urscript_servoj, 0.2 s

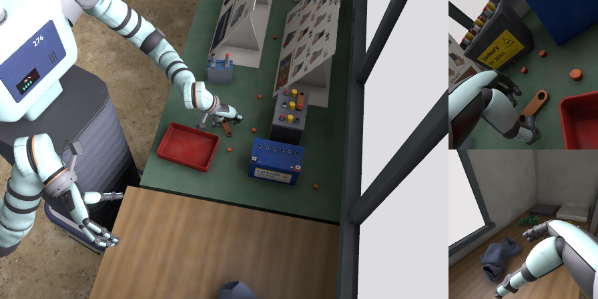R joints 37 31 -10 136 130 141 -132, 488 -218 348, 69 40 -61, 52 -86 2, 81, tips 13 -10 103, 18 89 104, 3 90 105. L joints 20 27 -23 99 32 -109 105, 480 279 19, 0 0 -100, -75 -66 0, 25, tips 13 -13 90, 13 -65 91, 6 -36 62. Torso joints 315. Base. Camera 811 -365 1153, -23 43 -87, 87 49 2
servoj([0.6479, 0.5438, -0.1816, 2.3797, 2.2668, 2.4642, -2.3006]) # right
rq_move(0) # right
set_thumb([0.013, -0.010, 0.103]) # right
set_index([0.018, 0.089, 0.104]) # right
set_middle([0.003, 0.090, 0.105]) # right
servoj([0.3499, 0.4794, -0.4096, 1.7351, 0.5623, -1.9049, 1.8248]) # left
rq_move(176) # left
set_thumb([0.013, -0.013, 0.090]) # left
set_index([0.013, -0.065, 0.091]) # left
set_middle([0.006, -0.036, 0.062]) # left
set_torso([0.315])
set_base([0.000, 0.000, 0.0000])

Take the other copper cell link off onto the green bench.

servoj([0.6468, 0.5421, -0.1818, 2.3785, 2.2670, 2.4615, -2.2999]) # right
servoj([0.3901, 0.5067, -0.3512, 1.7995, 0.6718, -1.9987, 1.7774]) # left
rq_move(173) # left
set_index([0.013, -0.066, 0.091]) # left
set_middle([0.006, -0.037, 0.063]) # left
set_base([0.000, 0.000, -0.0004])
